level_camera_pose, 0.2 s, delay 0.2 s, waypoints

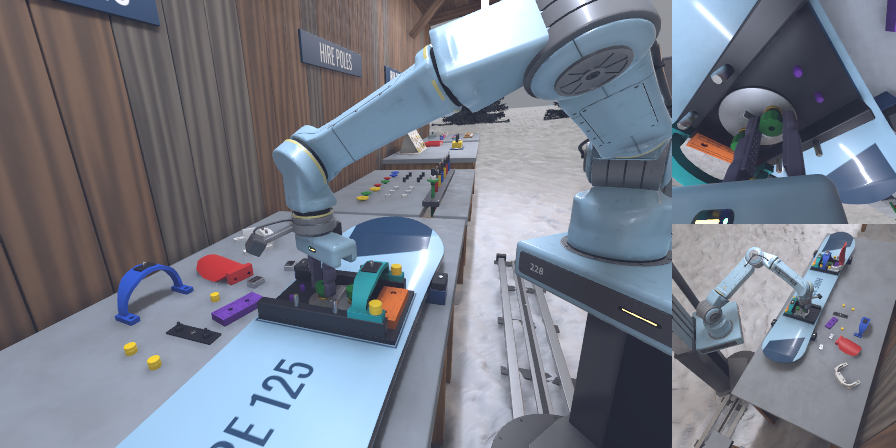R -45 249 490, 0 100 0, -61 0 80, 24. Base. Camera 325, -2 30 95, 100 7 0
R489562373500600500439500580024 B500500500

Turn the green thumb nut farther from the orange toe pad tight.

R489562373500600501439499579039 B500500501
